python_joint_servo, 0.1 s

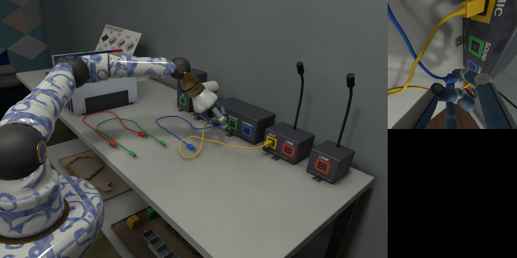R joints -55 77 -86 83 62 51 24, 694 23 69, 45 -44 -78, 54 -56 62, 22, tips 0 28 102, 14 -1 144, -15 4 145. Torso joints 438. Base. Camera -18 -616 513, 60 67 -44, 75 -65 4
arm.servo_j([-0.961, 1.340, -1.494, 1.447, 1.089, 0.888, 0.419])
arm.gripper.move(0.022)
arm.move_thumb(0.000, 0.028, 0.102)
arm.move_index(0.014, -0.001, 0.144)
arm.move_middle(-0.015, 0.004, 0.145)
torso.move(0.438)
base.move(0.000, 0.000, 0.000)

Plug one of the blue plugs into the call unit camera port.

arm.servo_j([-0.927, 1.166, -1.359, 1.593, 1.239, 0.711, -0.113])
arm.gripper.move(0.008)
arm.move_index(-0.004, -0.001, 0.135)
arm.move_middle(0.005, -0.002, 0.134)
